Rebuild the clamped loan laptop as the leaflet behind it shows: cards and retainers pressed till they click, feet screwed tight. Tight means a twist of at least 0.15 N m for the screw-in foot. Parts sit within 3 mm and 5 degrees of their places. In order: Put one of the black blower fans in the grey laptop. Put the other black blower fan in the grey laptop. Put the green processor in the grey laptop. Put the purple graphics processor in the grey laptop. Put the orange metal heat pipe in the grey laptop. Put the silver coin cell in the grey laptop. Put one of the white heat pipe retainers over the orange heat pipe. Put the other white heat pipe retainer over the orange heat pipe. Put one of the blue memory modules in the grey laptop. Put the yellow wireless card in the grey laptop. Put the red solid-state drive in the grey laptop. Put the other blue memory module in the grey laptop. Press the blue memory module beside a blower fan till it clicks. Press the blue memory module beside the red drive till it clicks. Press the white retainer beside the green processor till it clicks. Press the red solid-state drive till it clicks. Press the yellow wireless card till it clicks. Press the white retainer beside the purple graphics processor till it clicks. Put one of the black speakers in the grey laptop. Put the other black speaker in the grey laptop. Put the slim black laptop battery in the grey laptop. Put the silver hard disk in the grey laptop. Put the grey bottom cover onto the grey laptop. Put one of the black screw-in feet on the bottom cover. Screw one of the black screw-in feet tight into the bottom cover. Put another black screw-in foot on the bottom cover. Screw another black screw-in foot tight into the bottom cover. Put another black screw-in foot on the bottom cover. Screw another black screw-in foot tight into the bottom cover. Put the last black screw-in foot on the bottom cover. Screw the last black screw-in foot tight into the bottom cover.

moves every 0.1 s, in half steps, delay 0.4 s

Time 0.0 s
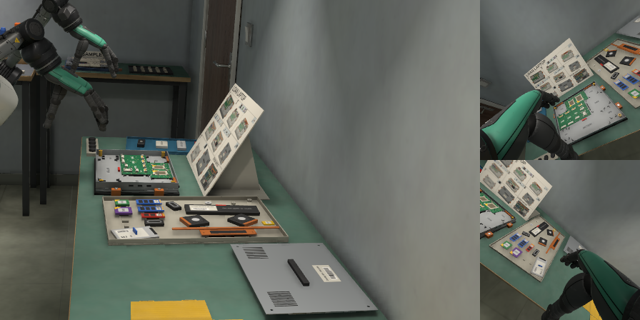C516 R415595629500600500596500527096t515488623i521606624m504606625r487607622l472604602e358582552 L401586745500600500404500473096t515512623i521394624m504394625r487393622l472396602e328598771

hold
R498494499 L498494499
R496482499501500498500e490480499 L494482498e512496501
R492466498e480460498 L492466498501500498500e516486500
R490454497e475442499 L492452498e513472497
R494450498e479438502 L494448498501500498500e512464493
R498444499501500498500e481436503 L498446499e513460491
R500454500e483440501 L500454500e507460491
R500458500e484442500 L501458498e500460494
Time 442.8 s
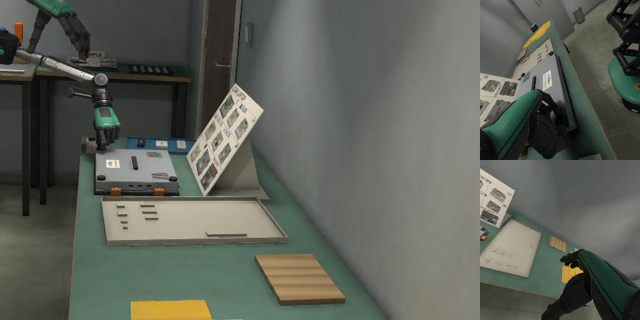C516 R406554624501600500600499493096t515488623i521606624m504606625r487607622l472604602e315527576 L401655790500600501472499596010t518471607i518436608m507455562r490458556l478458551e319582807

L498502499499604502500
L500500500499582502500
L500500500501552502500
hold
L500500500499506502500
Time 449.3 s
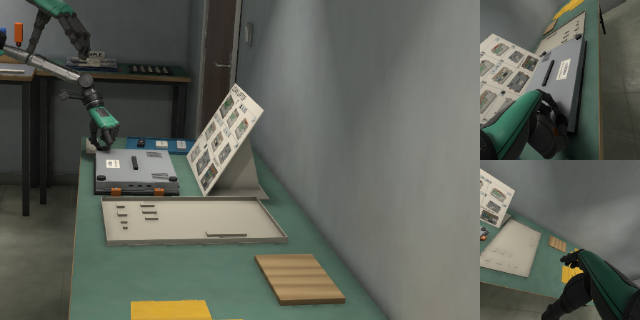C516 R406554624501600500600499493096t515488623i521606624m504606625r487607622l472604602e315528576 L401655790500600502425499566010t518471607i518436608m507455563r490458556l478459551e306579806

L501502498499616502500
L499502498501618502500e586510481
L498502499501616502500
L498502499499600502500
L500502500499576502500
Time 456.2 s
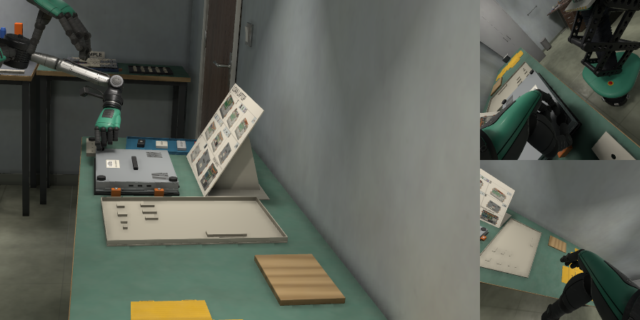C516 R407554624501600500600500493096t515488623i521606624m504606625r487607622l472604602e315527576 L402655789501600500507500600010t522471607i518436609m506455563r490457556l478458550e328584807

Lt496502500m500500506r500502506l501502505
Li500499500m500500506r500502504l501503505
Lt498500500m500500506r500502507l501501506
Lm500501505r500501505
Lt499500500r500500505l500500503
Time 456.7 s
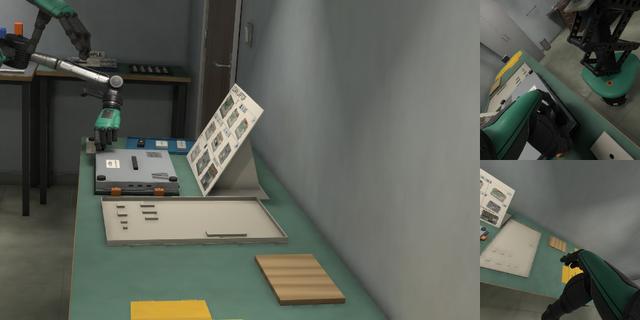C516 R407554624501600500600499494096t515488623i521606624m504606625r487607622l472604602e315527576 L401656790500600500507500600017t522475607i517432608m506455564r490457556l478458550e328584807

Lr500500502l500500502
hold
L500490500
L498480499
L498470499
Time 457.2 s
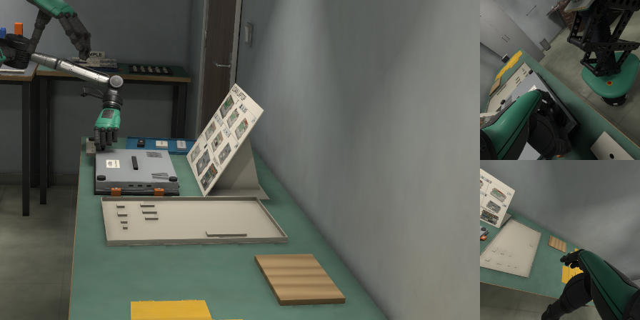C516 R407554624501600500600499493096t515488623i521606624m504606625r487607622l472604602e315527576 L401656790500600501507499600019t518476607i517430608m506457574r490460565l479461558e328584807

L500464500
L500470500
L500482500
L500490500
hold
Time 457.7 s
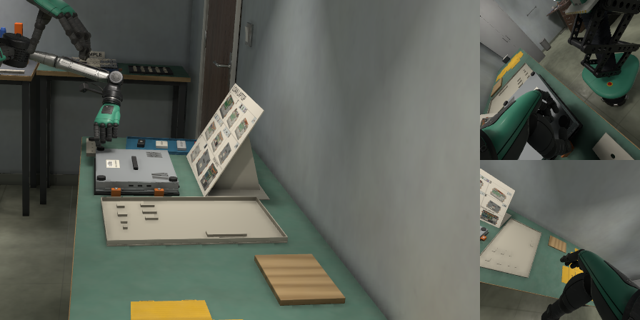C516 R407554624501600500600499493096t515488623i521606624m504606625r487607622l472604602e315527576 L401651790500600501507499600018t517476607i517430608m506457574r490460566l479461559e327584807

hold
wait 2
B500502500
B500508500
B501518500
B502528500
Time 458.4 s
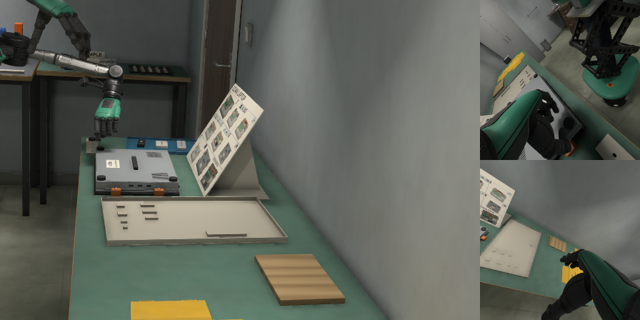C516 R407554624501600500600499493096t515488623i521606624m504606625r487607622l472604602e315527576 L401647790500600501507499600018t517476607i517430608m506457574r490460566l479461559e326583807

B502538500
B502546500
B502551500
B502554500
L500500500 B503555500
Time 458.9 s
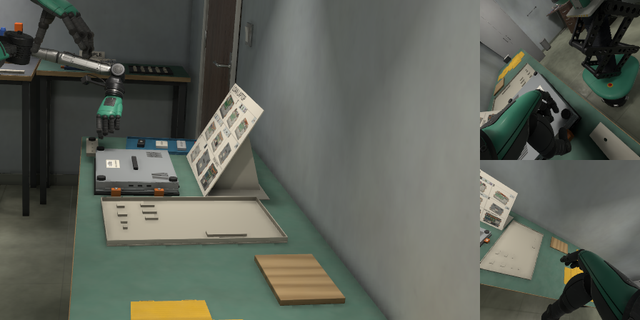C516 R408554632501600501600499493096t515488623i521606624m504606625r487607622l472604602e316528583 L402647798501600501507499600018t517476607i517430608m506457574r490460566l479461559e327583814

B503554500
B502551500
B502545500
B502538500
B501529500
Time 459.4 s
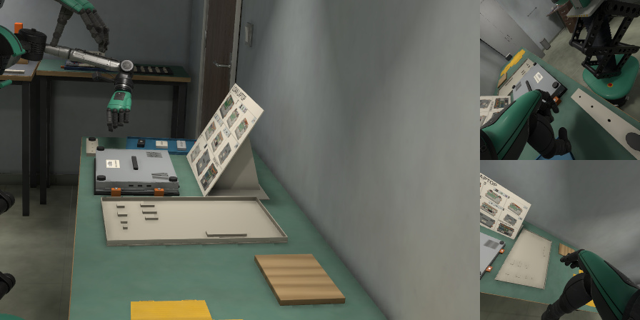C516 R410554658501600500600499494096t515488623i521606624m504606625r487607622l472604602e319527610 L405647824501600501507499600018t517476607i517430608m506457574r490460566l479461559e330583841

B501519500
B501508500
hold
hold
hold
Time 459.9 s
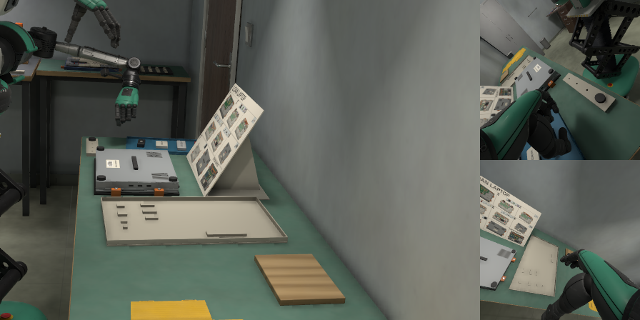C516 R413554682500600500600500493096t515488623i521606624m504606625r487607622l472604602e322527633 L408648848500600500507500600018t517476607i517430608m506457574r490460566l479461559e333583863

hold
hold
hold
hold
hold
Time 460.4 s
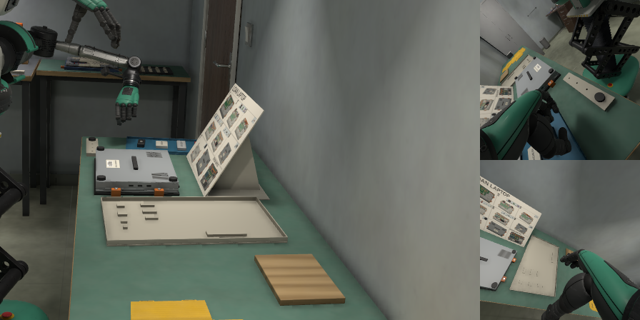C516 R413554682501600500600499493096t515488623i521606624m504606625r487607622l472604602e322527634 L408647847500600501507499600018t517476607i517430608m506457574r490460566l479461559e333583865

L492500498
L482500497500502500500
L465500492500512500500
L447500487500522500500
L428502482500534500500
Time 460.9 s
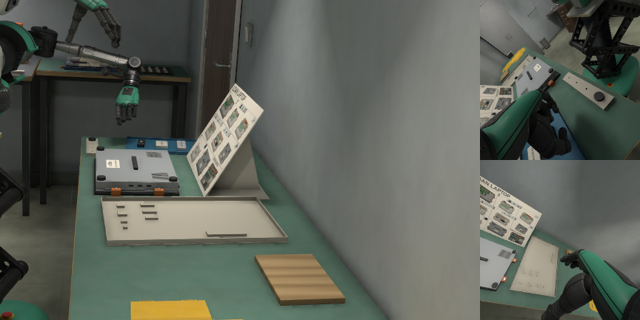C516 R413554682501600500600499493096t515488623i521606624m504606625r487607622l472604602e322527635 L408647848501600501507499600018t517476607i517430608m506457574r490460566l479461559e333583865

L418506481500542500500
L424520483499542502500
L441536488499536502500
L467538493499524502500
L485532496
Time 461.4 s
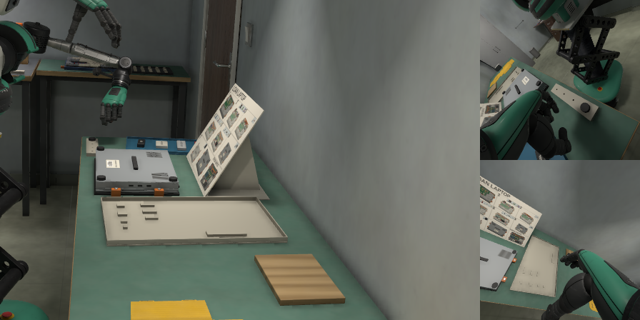C516 R413554683500600500600500494096t515488623i521606624m504606625r487607622l472604602e322527635 L394648845501600501526499596018t517476607i517430608m506457574r490460566l479461559e326580866

L496520499500504500500
L500510500
L500504500
hold
hold
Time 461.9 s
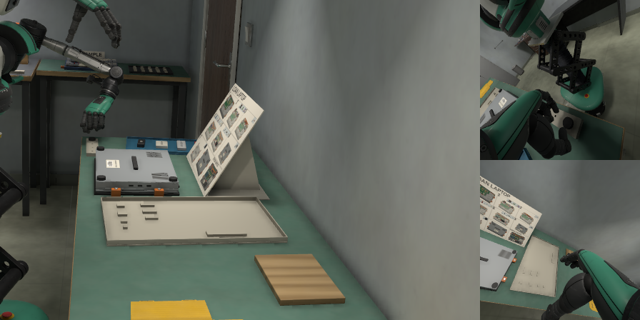C516 R413554683500600500600500493096t515488623i521606624m504606625r487607622l472604602e322527635 L384656843500600501547499588018t517476607i517430608m506457574r490460566l479461559e322578866

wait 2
L500508500
L500518500
L498524501
L499522502498498499500
L500516500
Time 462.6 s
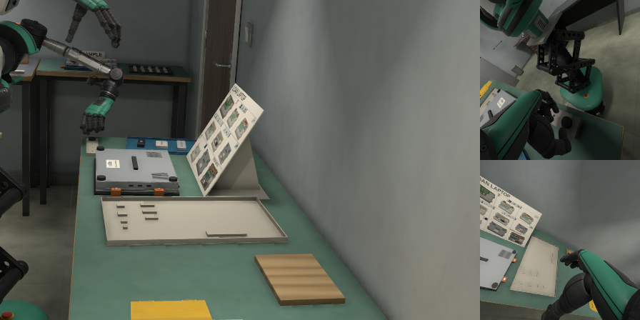C516 R413554683501600500600499493096t515488623i521606624m504606625r487607622l472604602e322527635 L384657843501600501548499588018t517476607i517430608m506457574r490460566l479461559e323578866

L500510500500500500500
hold
L500502500
hold
hold
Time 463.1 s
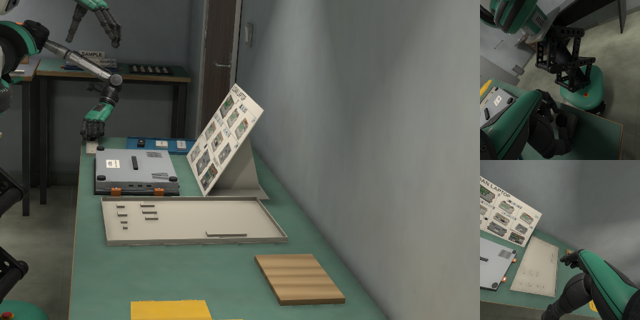C516 R413554683501600500600499493096t515488623i521606624m504606625r487607622l472604602e322528635 L384662843501600500547500588018t517476607i517430608m506457574r490460566l479461559e324579866

Lt500497500i500503500
Lt500495500i501505500
Li501505500
Li501505500
Li500505500
Lt500502499i500501499
Lt500498498i500504498m500500498r500500498l500500499
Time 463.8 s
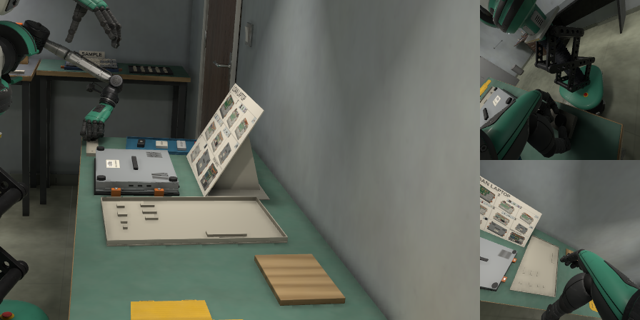C516 R413554683501600500600499493096t515488623i521606624m504606625r487607622l472604602e322527635 L384663843501600500547500588015t517474607i517432608m506457574r490460566l479461559e325579866

Lt500493496i501506496m500500497r500500497l501500497
Lt501492497i502507497m500500497
Lt501491497i502509497m500500497r500500497l501499497
Lm500500497r500500497
Li501510496m500500497l500500498
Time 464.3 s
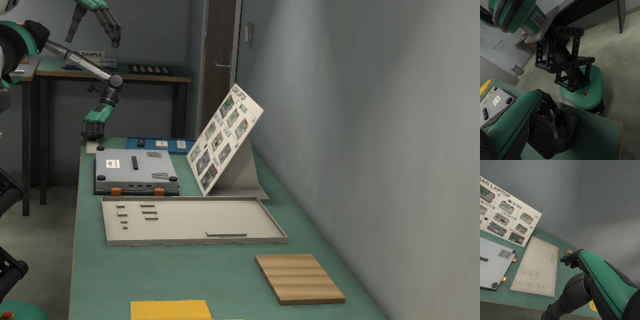C516 R413554683501600500600499493096t515488623i521606624m504606625r487607622l472604602e322527635 L384663843501600500547500588011t517472606i518437607m506457573r490460565l478461559e325579866

Lm500500497r500500497l500500498
L500498500
L500492500m500500497r500499497l500499498
L500486500
L498478499
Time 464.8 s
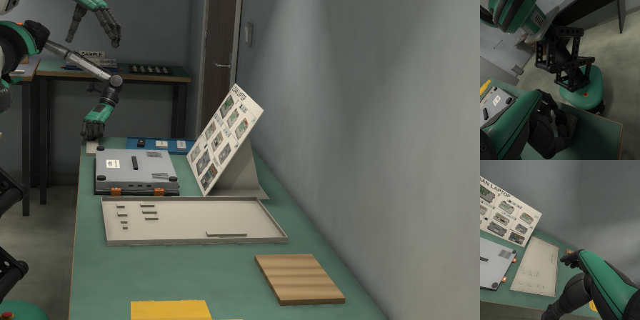C516 R413554683501600500600499493096t515488623i521606624m504606625r487607622l472604602e322527635 L384663843501600500547500588010t518471607i518437608m506456568r490460561l479460555e325579866

L498470499499498502500m500499498r500499499l500499498
L502462499499488502500
L505456497500476500500
L513454491500458500500m500499499r499499499
L523454486500442500500e462490495
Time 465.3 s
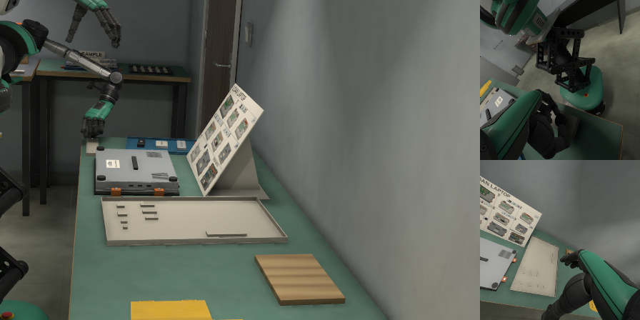C516 R413554683501600500600499493096t515488623i521606624m504606625r487607622l472604602e322527635 L384660843501600500547500588010t518471607i518437608m506456565r490459557l479459552e324579866

L536462477500426500500
L546474469500418500500
L549488466500414500500
L551496467501412498500
L549500468501412498500
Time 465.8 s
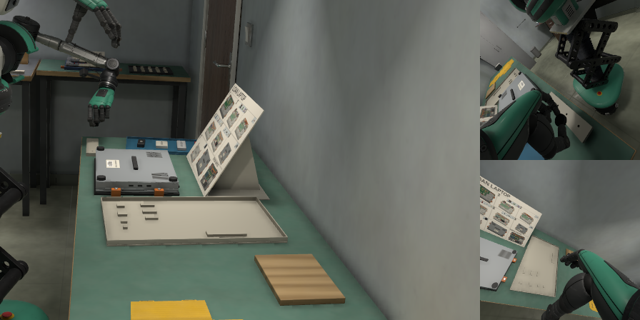C516 R413554683501600500600499493096t515488623i521606624m504606625r487607622l472604602e322527635 L387648840500600501513499599011t518471607i518437608m506455563r490458556l478458551e317576865

L544500471501414498500
L538500475501426498500
L531498480501438498500
L528500481501444498500
L526500480501446498500
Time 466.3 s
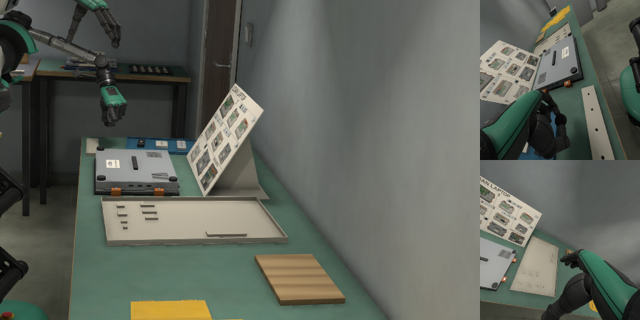C516 R413554683500600500600500493096t515488623i521606624m504606625r487607622l472604602e322527635 L400646832499600501438499578011t518471607i518437608m506455563r490458556l478458551e310571863

L525500478498448499500e522504504
L526500480498446499500e518538511
L530500481501438498500e527556516
L536498477502428499500
L542498475502418499500
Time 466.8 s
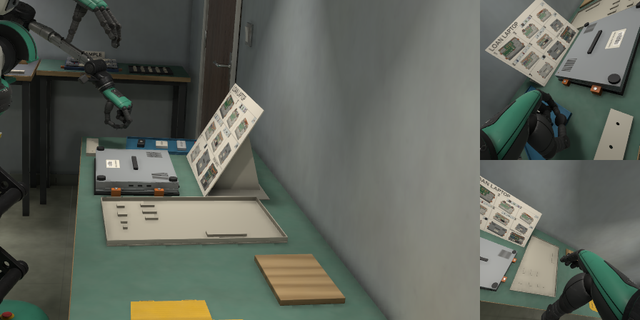C516 R413554683501600500600499493096t515488623i521606624m504606625r487607622l472604602e322527635 L408646826499600501406499533011t518471607i518437608m506455562r490458556l478458551e314563862

L545498473501412498500
L545500473500410500500
L545500473502410501500e635584470
L544500471502410501500
L545500467501412502500
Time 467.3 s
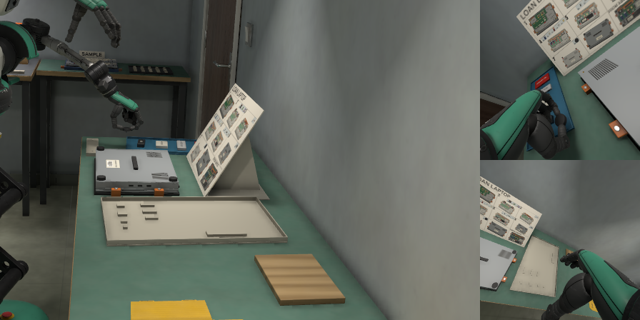C516 R413554683501600500600499493096t515488623i521606624m504606625r487607622l472604602e322528635 L416646821500600501402500478011t518471607i518437608m506455563r490458556l478458551e326577866

L542502468501418502500e611550430
L537502471501432502500e592500439
L532502476501442502500e579456449
L531500480499444502500e570440451
L541500474500434500500e572442435
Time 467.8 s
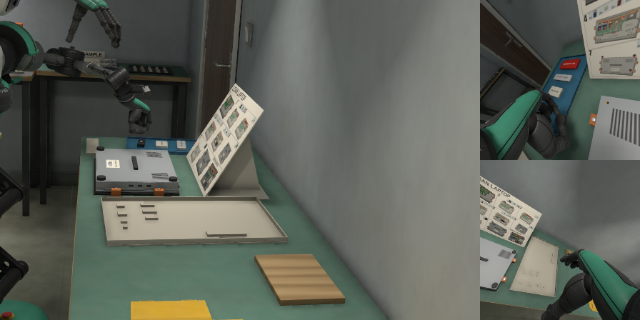C516 R413554683501600500600499493096t515488623i521606624m504606625r487607622l472604602e322528635 L430645812501600500456500410011t518471607i518437608m506455562r490458556l478458551e359597856

L550498469500424500500e576450415
L551500467500428500500e564468412
L546506469500442500500e548484420
L533512478500462500500e532490438
L523514486500478500500e518494457
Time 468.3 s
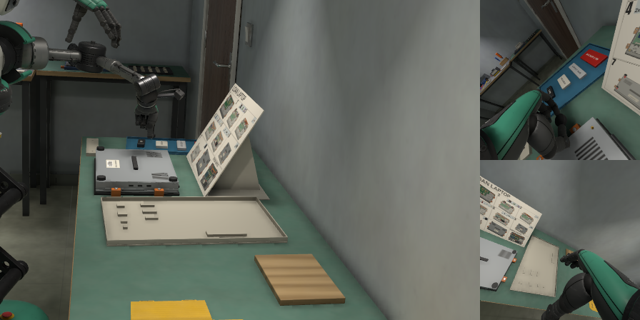C516 R413554683501600500600499493096t515488623i521606624m504606625r487607622l472604602e322528635 L440646805500600501514500401011t518471607i518437608m506455562r490458556l478458551e381589840

L512512493e508494477
L505506497e502492492
hold
hold
hold
